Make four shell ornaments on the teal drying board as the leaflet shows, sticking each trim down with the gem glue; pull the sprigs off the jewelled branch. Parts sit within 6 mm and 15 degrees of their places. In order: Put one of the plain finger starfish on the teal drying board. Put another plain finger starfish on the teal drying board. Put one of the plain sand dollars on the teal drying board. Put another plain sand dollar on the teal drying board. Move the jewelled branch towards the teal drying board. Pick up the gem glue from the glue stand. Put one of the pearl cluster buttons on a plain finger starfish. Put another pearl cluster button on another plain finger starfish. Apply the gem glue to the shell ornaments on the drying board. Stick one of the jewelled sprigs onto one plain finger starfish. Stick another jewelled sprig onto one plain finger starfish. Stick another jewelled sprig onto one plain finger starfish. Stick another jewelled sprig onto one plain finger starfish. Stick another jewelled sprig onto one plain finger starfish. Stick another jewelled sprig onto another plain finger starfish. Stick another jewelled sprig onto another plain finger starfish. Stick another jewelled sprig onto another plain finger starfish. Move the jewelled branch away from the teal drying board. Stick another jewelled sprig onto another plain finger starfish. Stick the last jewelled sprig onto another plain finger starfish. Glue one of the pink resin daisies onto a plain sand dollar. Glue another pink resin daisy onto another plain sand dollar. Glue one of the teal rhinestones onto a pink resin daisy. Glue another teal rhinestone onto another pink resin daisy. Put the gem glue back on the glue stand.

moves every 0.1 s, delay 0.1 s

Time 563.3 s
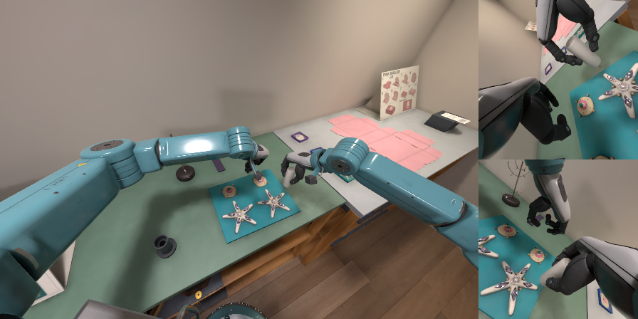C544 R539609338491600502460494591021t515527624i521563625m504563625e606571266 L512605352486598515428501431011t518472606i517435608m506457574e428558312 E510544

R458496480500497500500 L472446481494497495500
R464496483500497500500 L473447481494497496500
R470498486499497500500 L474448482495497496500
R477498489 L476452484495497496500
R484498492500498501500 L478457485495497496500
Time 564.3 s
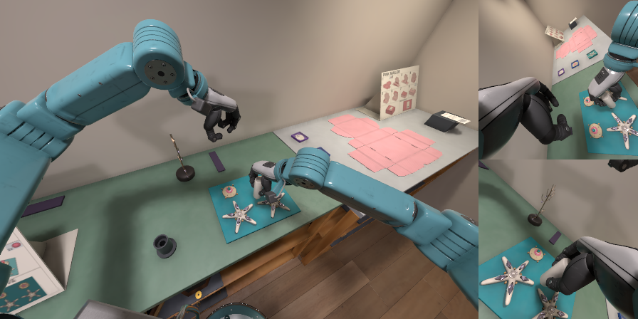C544 R516607327490599501453494588021t515527624i521563625m504563625e596575273 L490561336499600501434500425011t518472606i517435608m506457574e407540308 E510544

L498497499
hold
L500500501
B499501501
B495508508
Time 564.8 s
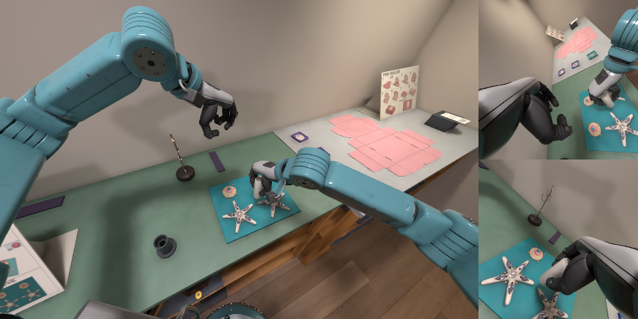C544 R516607327490599501453494588021t515527624i521563625m504563625e596575272 L489559335500600500434500425011t518472606i517435608m506457574e406539307 E510544

B487520520
B480529530
B479530531
R500499499500501499500 B484522522
B493509509
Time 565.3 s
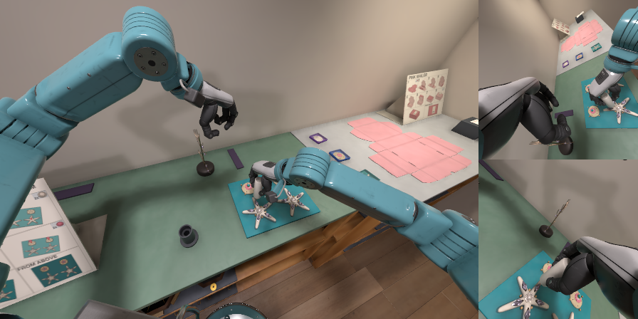C544 R516607327491600501453494588021t515527624i521564625m504563625e596575273 L489559336500600500434500425011t518472606i517435608m506457574e406540307 E510544

hold
hold
hold
hold
R499500500
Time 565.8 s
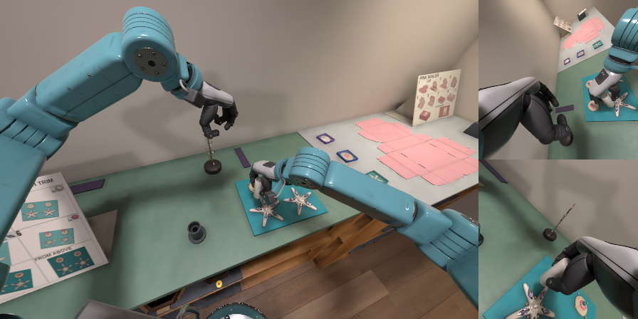C544 R516607327491600501454494589021t515527624i521563625m504563625e596574273 L489559335500600500434500425011t518472606i517435608m506457574e407539307 E510544

hold
hold
hold
hold
R499500500
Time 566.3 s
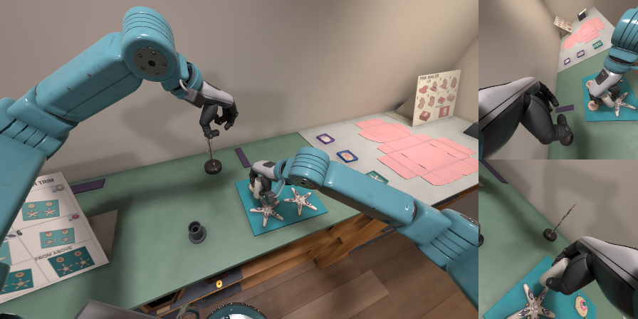C544 R516607327491600501454494589021t515527624i521563625m504563625e596575273 L489559335500600500434500425011t518472606i517435608m506457574e407539307 E510544

R494499497500499500500
R487499493500498500500
R479498490500496500500
R472497487500495500500
R464496483500494500500
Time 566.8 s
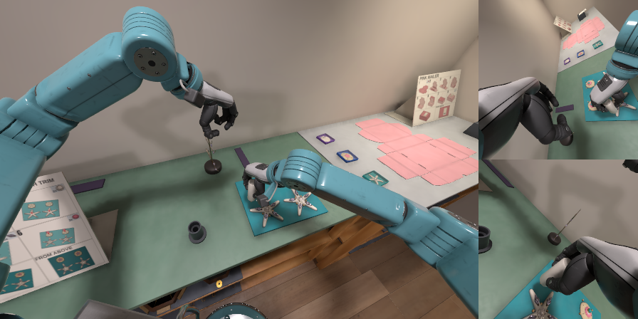C544 R509606324491600501450494587021t515527624i521563625m504563625e593575274 L489559335500600500434500425011t518472606i517435608m506457574e406539307 E510544

R459496481500493500500
R456496480500492500500
R455496479500492500500
R455495478500492500500
R457496479500492500500e466497509
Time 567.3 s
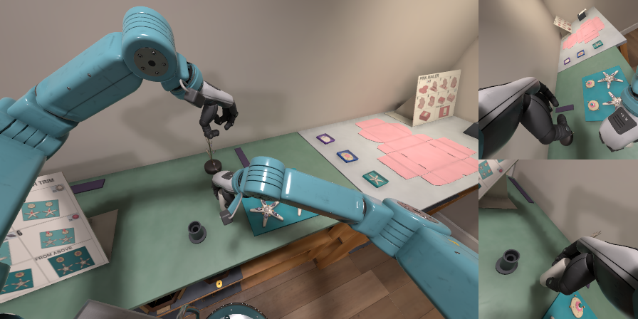C544 R484604312491600499438495578021t515527624i521563625m504563625e573577281 L489559335500600500434500425011t518472606i517435608m506457574e407539307 E510544

R460496482500493501500e468496507
R464497483500494501500e471496505
R470501486501495500500e477493505
R477505489501496500500e484490506
R487508493500497500500e493492504
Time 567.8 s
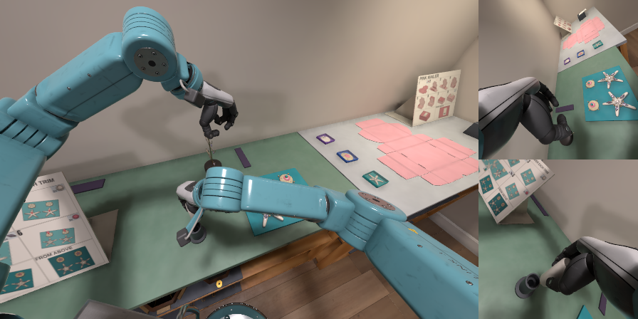C544 R467604305491600499430494571021t515527624i521563625m504563625e561574284 L489559336500600500434500425011t518472606i517435608m506457574e407539307 E510544

R495510497e499496502
R498507499e502496502
R500504500e502495503
Re502496502
hold
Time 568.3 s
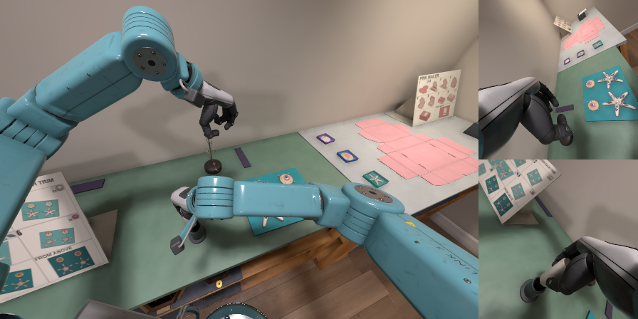C544 R464607303491600499429494570021t515527624i521563625m504563625e559571286 L489559335500600500434500425011t518472606i517435608m506457574e407539307 E510544

hold
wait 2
R500501500501500500500
R500503500504501499500
R499505500506501498500
R499506500
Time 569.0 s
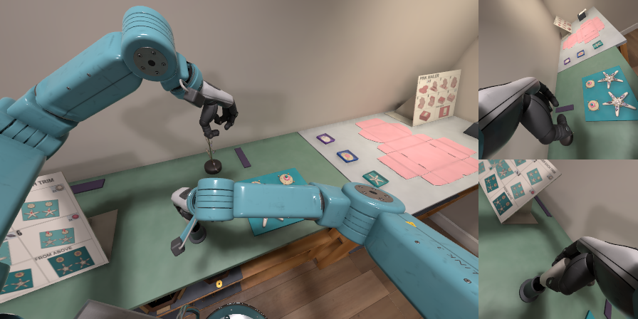C544 R464608304492600501429493570021t515527624i521563625m504563625e559571286 L489559335500600500434500425011t518472606i517435608m506457574e406539307 E510544

R500505500
R501505500
R500505500
R500505501
R500506500
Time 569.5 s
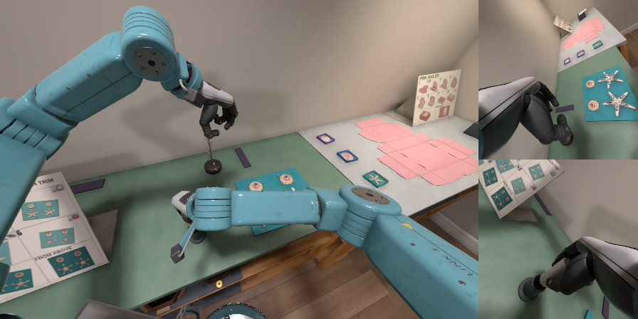C544 R464610304493600505429492570021t515527624i521563625m504563625e558572286 L489559335500600500434500425011t518472606i517435608m506457574e406539307 E510544

R500506500
R500505500
R500505500
R500505500
R500505500
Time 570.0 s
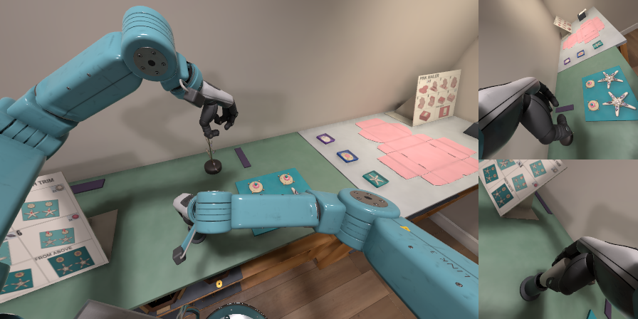C544 R464614304493600505429492570021t515527624i521563625m504563625e559574285 L489559335500600500434500425011t518472606i517435608m506457574e407539307 E510544

R500505500
R500505500
R500505500
R500505500
R500505500
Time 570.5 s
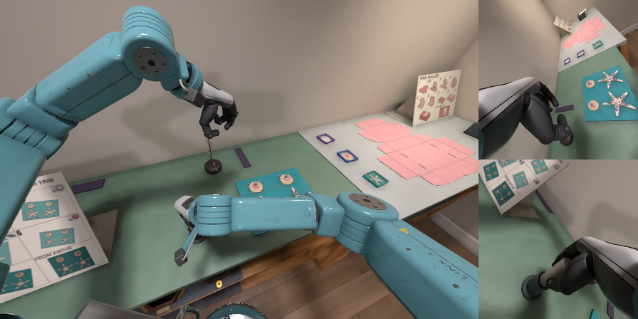C544 R464617304493600505429492570021t515527624i521563625m504563625e559575284 L489559335500600500434500425011t518472606i517435608m506457574e407539307 E510544

R500505500
R500506500
R500506500
R500505500
R500505500
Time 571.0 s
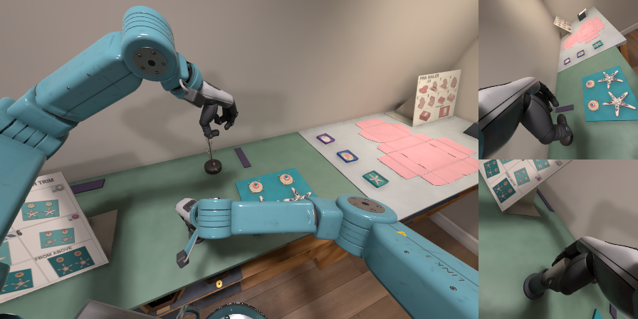C544 R464620304493600505429492570021t515527624i521563625m504563625e559577283 L489559335500600500434500425011t518472606i517435608m506457574e407539307 E510544

R500505500
R500505500
R500500500
hold
hold
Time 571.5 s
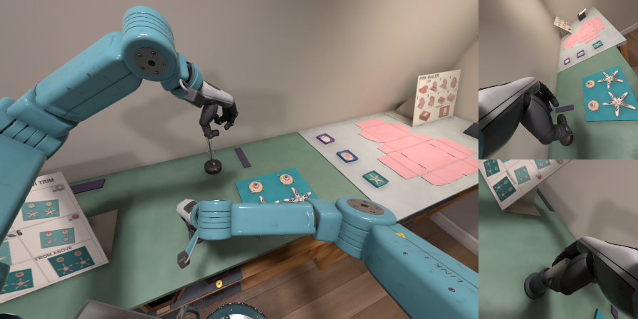C544 R464620304493600505429491570021t515527624i521563625m504563625e559577283 L489559335500600500434500425011t518472606i517435608m506457574e406539307 E510544

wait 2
R500500500
Rt501505499i500497499
Rt500501500i500499500m500499500
Rt500499500i500501500m500501500
Rt500498500i500501500m500502500
Rt500498500i500502500m500503500
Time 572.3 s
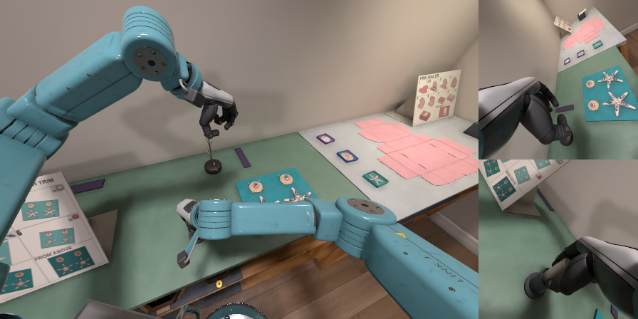C544 R464620304493600505429492570023t515526624i521565626m504563625e559577283 L489559335500600500434500425011t518472606i517435608m506457574e407539307 E510544

Rt500497500i500503500m500503500
Rt500493500i500509500m500509500
Rt500493500i500510500m500510500
hold
Rm500504500
hold
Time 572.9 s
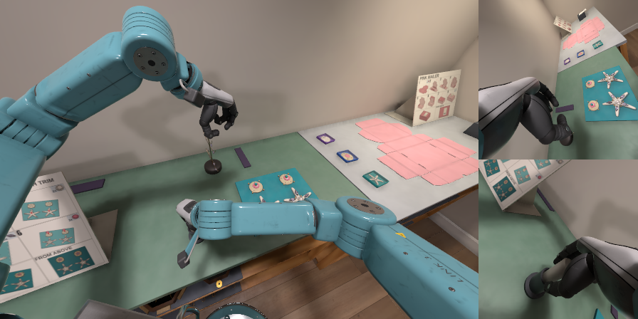C544 R464620304493600505429492570043t515518624i521576626m504575625e559577283 L489559335500600500434500425011t518472606i517435608m506457574e407539307 E510544

hold
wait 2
R500494500
R500486500
R500478500
R500474500
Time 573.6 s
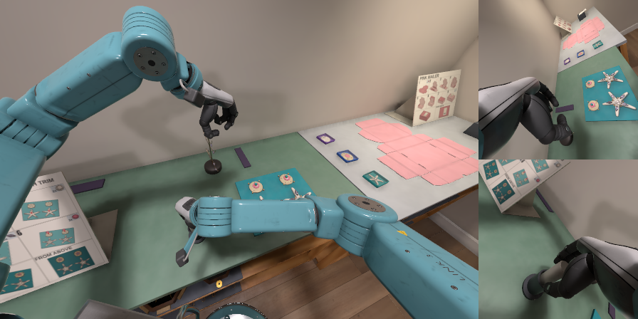C544 R464615304493600505429491570043t515518624i521576626m504576625e559575284 L489559335500600500434500425011t518472606i517435608m506457574e407539307 E510544

R500474500
R500476499t500498500i500502500m500503500
R500480500t500492500i500508500m500508500e499485507
R500486500t500487500i500513500m500513500e500484507
R500493500t500483500i500516500m500516500e501490504
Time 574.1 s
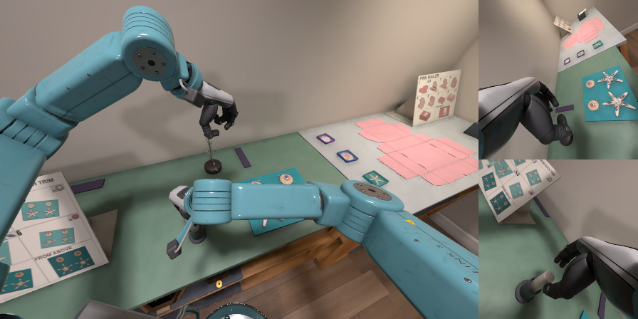C544 R464604304493600505429491570053t515513624i521581626m504581625e558570287 L489559335500600500434500425011t518472606i517435608m506457574e407539307 E510544

Rt500482500i500516500m500518500
Rt501483499i500517499m500518500
Rt500488499
hold
hold
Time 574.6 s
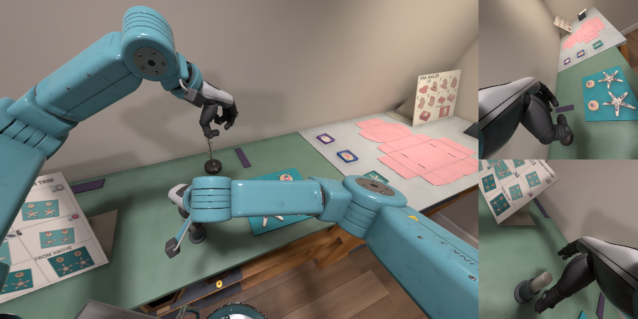C544 R464603304493600505429492570096t515489623i521605624m504606625e558567288 L489559335500600500434500425011t518472606i517435608m506457574e407539307 E510544

R501492497e501490504
R502484494e502479507
R503478491e503474508
R504475490e503470508
R504475490e502473506
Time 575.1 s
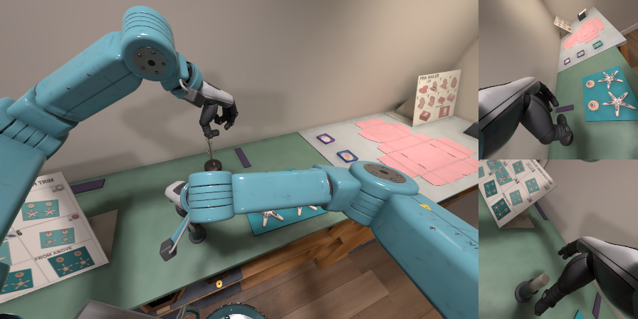C544 R465596301493600505429491570096t515488623i521605624m504606625e559560290 L489559335500600500434500425011t518472606i517435608m506457574e407539307 E510544

R503477491e501475504
R502482492e501478503
R502487495e500482502
R501493497e501487502
R500497499e501489501
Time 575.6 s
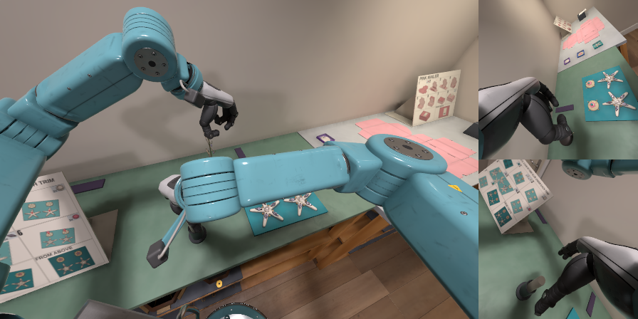C544 R467586297493600505429491570096t515488623i521605624m504606625e560547292 L489559336500600500434500425011t518472606i517435608m506457574e406540307 E510544

R500499500e502493501
hold
hold
hold
hold
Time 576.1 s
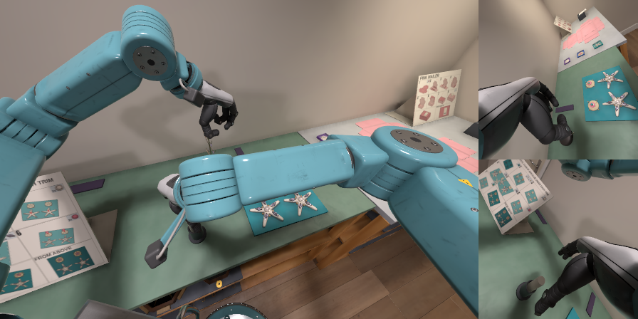C544 R467585297493600505429492570096t515488623i521605624m504606625e560544293 L489559335500600500434500425011t518472606i517435608m506457574e407539307 E510544

hold
hold
hold
hold
hold
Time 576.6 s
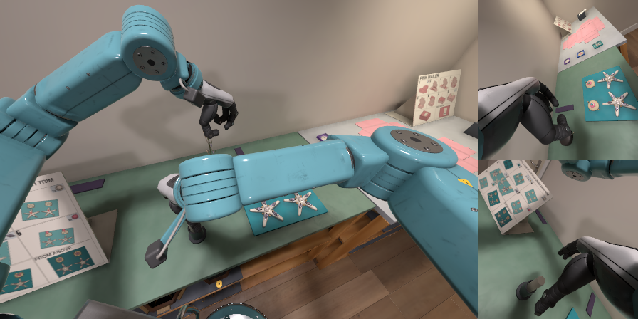C544 R467585297493600505429492570096t515488623i521605624m504606625e560544293 L489559335500600500434500425011t518472606i517435608m506457574e407539307 E510544

done
